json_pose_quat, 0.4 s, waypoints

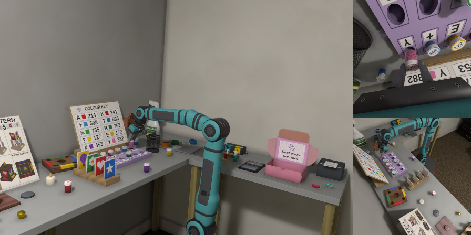R 663 102 1030, 43 10 -90, -22 98 0, 34. Camera -1062 1256 1609, 73 -65 -19, -66 -75 7
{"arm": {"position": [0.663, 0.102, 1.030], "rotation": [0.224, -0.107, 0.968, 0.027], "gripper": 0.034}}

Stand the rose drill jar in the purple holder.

{"arm": {"position": [0.665, 0.102, 1.024], "rotation": [0.224, -0.107, 0.968, 0.026], "gripper": 0.028}}
